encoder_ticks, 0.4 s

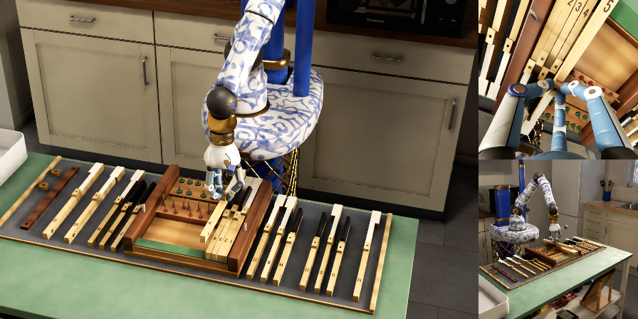R joints -44 32 -44 118 40 37 64, 488 65 108, 13 4 -99, 0 -100 -4, 6, tips 0 -15 146, 5 7 143, -5 7 143. Torso joints 519. Base. Camera 1909 507 1197, -80 -23 -55, -27 96 1
1544,2407,1547,3390,2501,2468,2777,6,0,-15,146,5,7,143,-5,7,143,519,0,0,2048

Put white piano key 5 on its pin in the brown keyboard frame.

1558,2419,1564,3393,2519,2451,2763,14,0,9,132,-16,-9,125,16,-9,125,519,0,0,2048
